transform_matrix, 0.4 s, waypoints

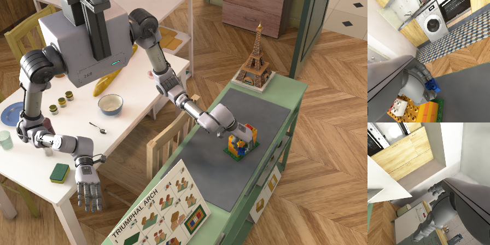R 454 -291 1103, 54 -45 -71, 79 -1 61, 96, tips 15 -12 123, 26 105 124, 5 106 125, -16 106 122, -40 102 103. L 478 416 909, 0 0 -100, -75 -66 0, 25, tips 15 -25 124, 22 -65 125, 5 -65 125, -11 -40 59, -27 -38 54. Base. Camera 1311 -482 2356, -57 40 -72, 59 80 -3
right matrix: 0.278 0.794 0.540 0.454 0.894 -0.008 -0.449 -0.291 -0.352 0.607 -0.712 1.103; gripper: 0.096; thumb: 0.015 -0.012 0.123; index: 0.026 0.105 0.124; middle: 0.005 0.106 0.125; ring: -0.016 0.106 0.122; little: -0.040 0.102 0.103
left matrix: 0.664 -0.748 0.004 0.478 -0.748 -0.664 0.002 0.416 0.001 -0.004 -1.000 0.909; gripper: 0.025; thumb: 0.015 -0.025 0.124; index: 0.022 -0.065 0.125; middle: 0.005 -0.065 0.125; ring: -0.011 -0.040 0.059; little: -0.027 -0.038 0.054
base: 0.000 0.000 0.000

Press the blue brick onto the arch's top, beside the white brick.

right matrix: 0.279 0.794 0.540 0.454 0.893 -0.008 -0.450 -0.291 -0.353 0.608 -0.711 1.103
left matrix: 0.398 -0.918 0.000 0.442 -0.918 -0.398 0.000 0.438 0.000 0.000 -1.000 0.959; gripper: 0.010; thumb: 0.020 -0.066 0.105; index: 0.020 -0.042 0.116; middle: 0.005 -0.043 0.115; ring: -0.011 -0.041 0.057; little: -0.027 -0.039 0.051
